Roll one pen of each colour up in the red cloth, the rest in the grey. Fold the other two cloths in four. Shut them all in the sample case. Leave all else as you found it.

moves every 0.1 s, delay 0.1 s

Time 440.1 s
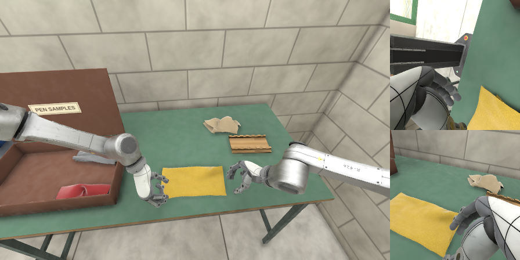C543 R535652339455588488485506599045t514520634i525581636m507581635r489543571e641589288 L471652332559574533504457590039t514477634i526422636m507421636r489456571e386548311

R505499501499500505500 L506495501508515508500e531476515
R505499502500500504500 L506495501508515508500e530476513
R505499501500500504500 L506495501509515508500e532477512
R505499501500500504500 L506495502509515508500
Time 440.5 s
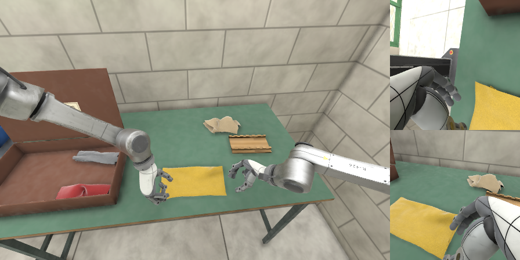C543 R537652341449585487485506599045t514520634i525581636m507581635r489543571e643585286 L473650333556577529529449581039t514477634i526422636m507421636r489456571e398538318

R505499502500500504500 L506495502508514508500
R505500502500500505500 L506495501508514508500
R505499502500500505500 L505495501508515509500
R505499501500500504500 L507496501508515508500e529487505
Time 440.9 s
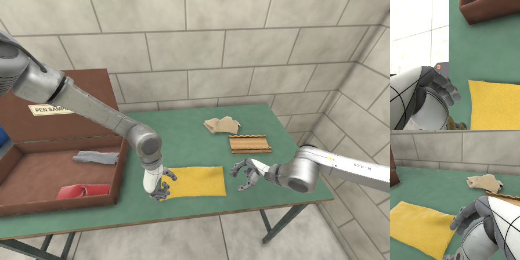C543 R539651342444582486484506599045t514520634i525581636m507581635r489543571e645583285 L475648334553580527551444565039t514477634i526422636m507421636r489456571e411529322

R505499501500500504500 L508497503508515508500e525493504
R504499501500501505500 L510498505507515507500
R504499501500501505500 L512499508507516507500
R505500501500500504500 L513500509507516507500
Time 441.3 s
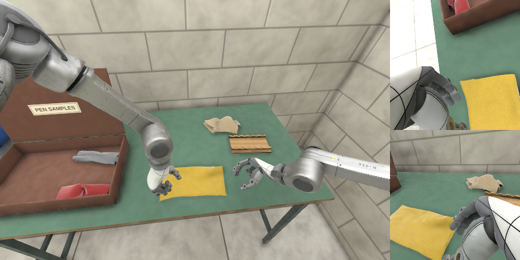C543 R541650343439578486484505599045t514520634i525581636m507581635r489543571e646579284 L479646336549583524571445545039t514477634i526422636m507421636r489456571e423524324

R504500502500500504500 L513500510506517506500
R503499501500500505500 L513500509506517506500
R502499501500500505500e499477515 L513500509506516506500
R502500502500500504500e495470525 L514500509506516506500
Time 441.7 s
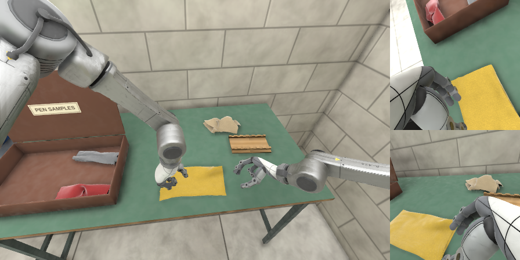C543 R543650344434574486484505599045t514520634i525581636m507581635r489543571e646575286 L484646340547586519584450521039t514477634i526422636m507421636r489456571e435522325

R503500502500500504500e489461536 L513500509507516506500
R506499502500500504500e487459535 L513500509507516506500
R509498502500501503500e490470523 L513500509506516506500
R506499500499500504500 L513500508506517506500
